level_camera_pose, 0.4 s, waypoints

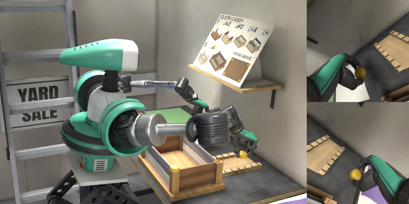R 380 699 1341, 0 100 0, 92 0 38, 29, tips 15 25 124, 24 69 125, 6 68 125, -10 42 56, -22 42 51. L 244 699 1682, -1 100 1, -92 0 -39, 29, tips 15 -25 124, 24 -68 125, 7 -69 125, -10 -42 56, -22 -42 51. Base. Camera 1660, 1 34 94, 100 -2 0
R595675585500600500592500538029t500500500i500500500m500500500r500500500l500500500 L561675671499600501408500461029t500500500i500500500m500500500r500500500l500500500 B500500500

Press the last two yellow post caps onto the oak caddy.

R580672584500600500592500539014t505538484i498479493m500483493 L548671662499600501408499461014t504462484i497521493m499520492l501501501
